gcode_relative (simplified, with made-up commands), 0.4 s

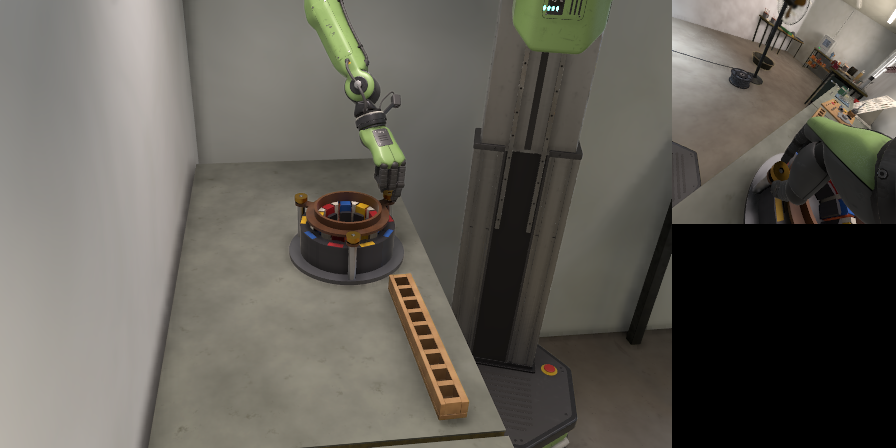R 268 -298 115, -1 2 -100, 79 61 0, 16, tips 15 26 124, 15 69 125, 6 45 69, -10 42 62. Base. Camera 1453 -149 725, -84 -19 -50, -23 97 2

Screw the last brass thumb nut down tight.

G91 G1 X0.0 Y0.0 Z0.0 A0.0 B0.0 C0.0 S7.6
M100 (thumb) -17.7 8.8 -0.2
M100 (index) 17.3 -8.1 -0.2
